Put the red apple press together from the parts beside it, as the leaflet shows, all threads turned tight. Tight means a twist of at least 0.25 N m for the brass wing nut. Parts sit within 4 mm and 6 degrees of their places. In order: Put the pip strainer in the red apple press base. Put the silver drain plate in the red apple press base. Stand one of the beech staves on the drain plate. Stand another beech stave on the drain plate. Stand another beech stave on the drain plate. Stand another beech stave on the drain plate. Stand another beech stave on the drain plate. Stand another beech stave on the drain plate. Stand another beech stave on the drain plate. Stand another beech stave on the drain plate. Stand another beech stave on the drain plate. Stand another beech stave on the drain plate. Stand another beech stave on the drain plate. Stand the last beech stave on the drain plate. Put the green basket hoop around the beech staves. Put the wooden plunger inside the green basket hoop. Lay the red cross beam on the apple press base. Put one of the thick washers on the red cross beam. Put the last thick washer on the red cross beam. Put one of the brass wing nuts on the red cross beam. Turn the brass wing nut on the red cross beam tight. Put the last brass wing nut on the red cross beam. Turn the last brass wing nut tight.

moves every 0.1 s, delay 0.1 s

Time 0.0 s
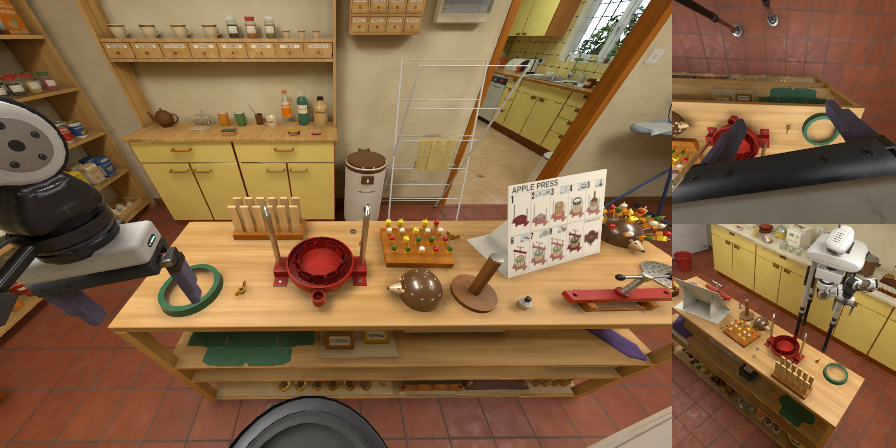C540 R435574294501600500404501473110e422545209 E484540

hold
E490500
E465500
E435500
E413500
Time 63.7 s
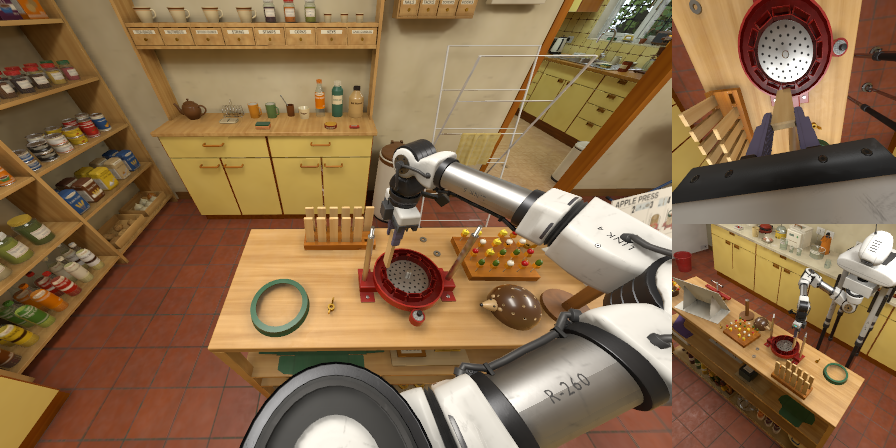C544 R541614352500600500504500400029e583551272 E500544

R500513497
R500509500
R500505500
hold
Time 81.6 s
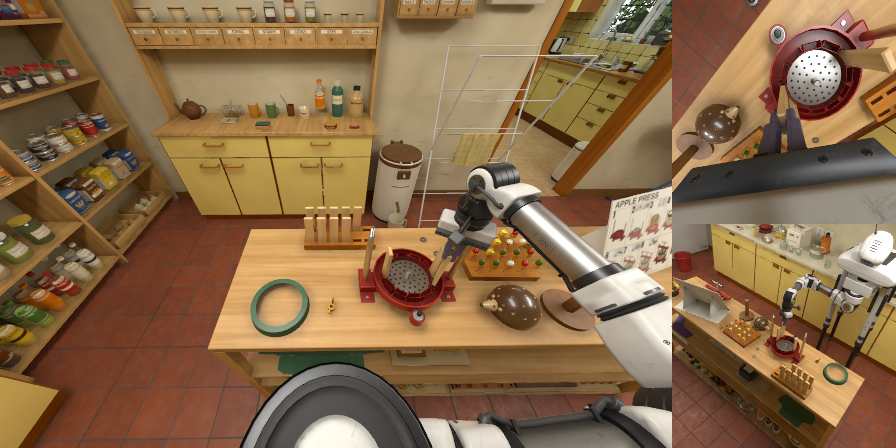C544 R576620342500600500413500550009e591572253 E500544

R500519500
R500516500
R500511500
R500506500
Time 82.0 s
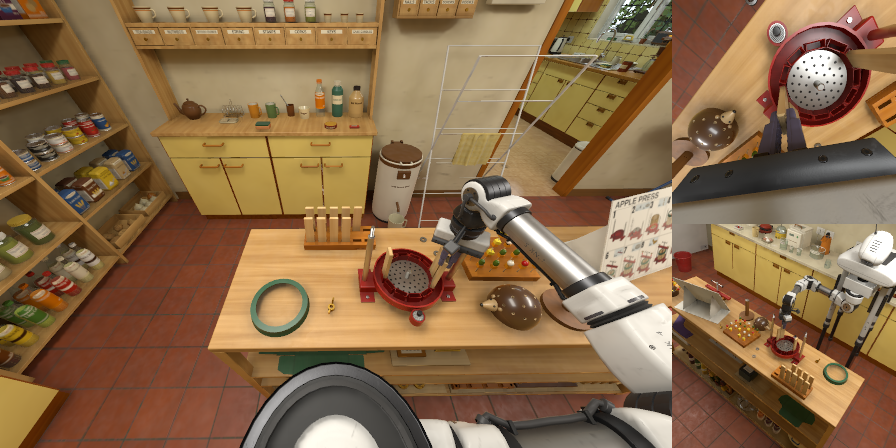C544 R576627342500600500413500550009e591575253 E500544

R500503500
hold
R500501500
hold
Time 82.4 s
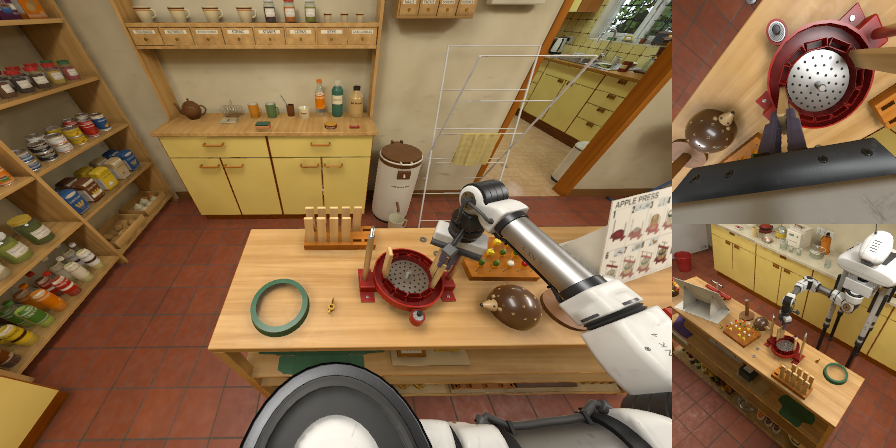C544 R576628342500600500413500550009e591576253 E500544

hold
R500500500500500500515
hold
hold
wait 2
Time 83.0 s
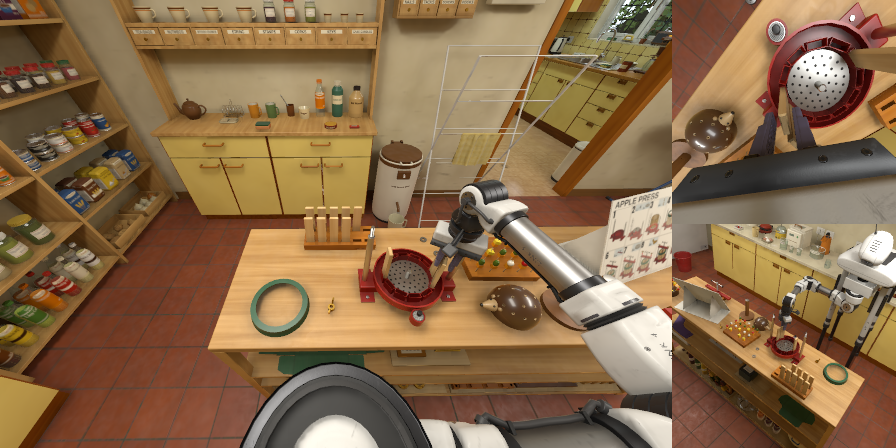C544 R576628342500600500413500550024e591576253 E500544

hold
R500496500
R500488500
R500480500
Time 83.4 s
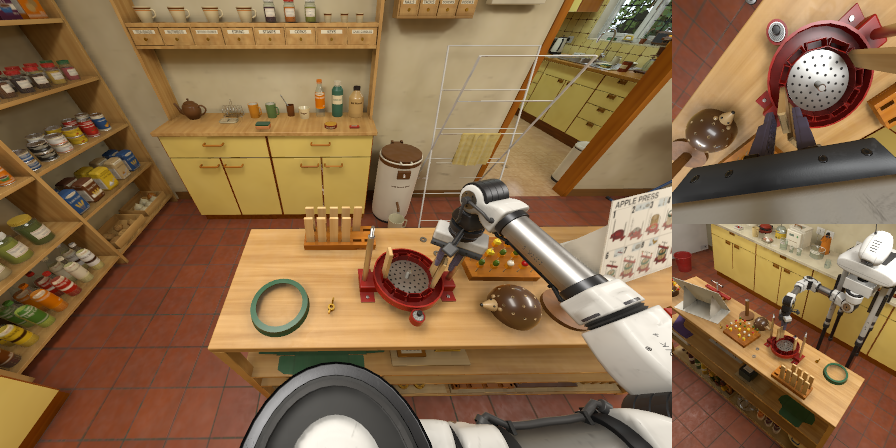C544 R576626342500600500414500550024e591575253 E500544

R500476500
R491478507500504500500
R475483520500512500500
R462489531500518500503
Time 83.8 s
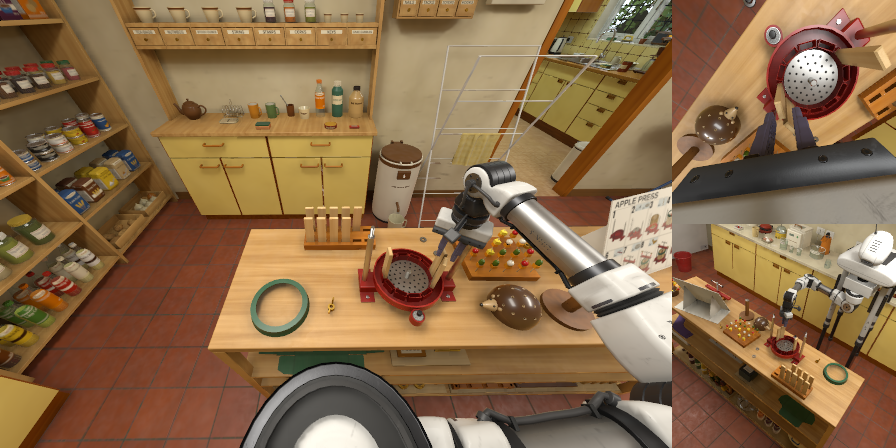C544 R571616346500600500418500557024e590569258 E500544

R457494536500520500500
R455498537500521500500
R453500537500522500500
R452500538500523500500
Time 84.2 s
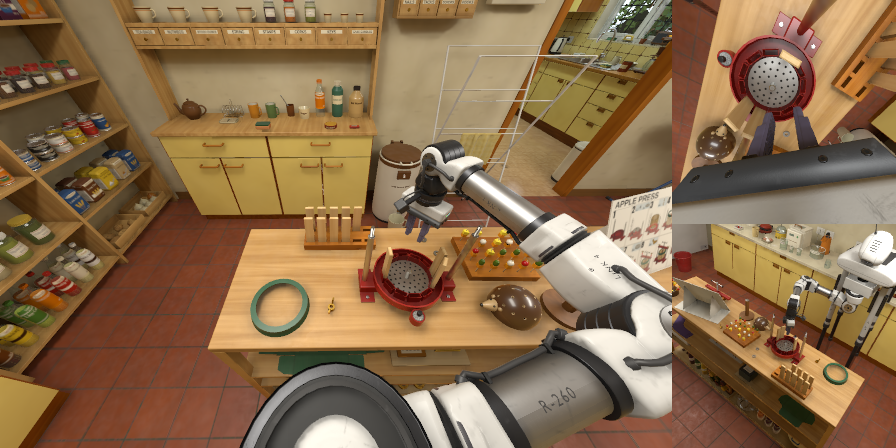C544 R551615362500600500440500580027e585565279 E500544

R452501539500523501500
R453502539500522501500
R454502538501522500500
R455503536501521500500
